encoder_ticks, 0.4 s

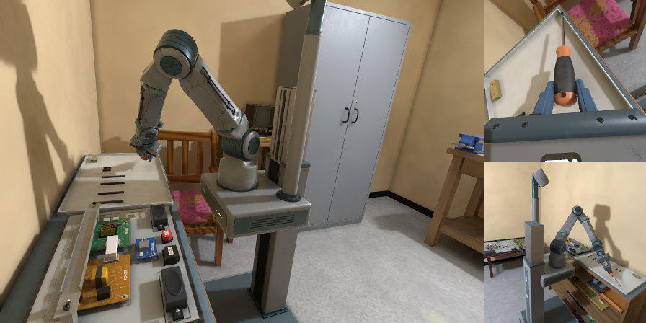R joints -30 43 -66 136 -34 5 -45, 370 -299 62, -1 -70 -71, -84 39 -37, 32. Torso joints 486. Base. Camera 434 863 417, -39 -87 -30, -92 38 9
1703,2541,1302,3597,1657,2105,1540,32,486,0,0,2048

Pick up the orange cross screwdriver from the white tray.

1659,2490,1234,3583,1801,2160,1695,0,486,0,0,2048
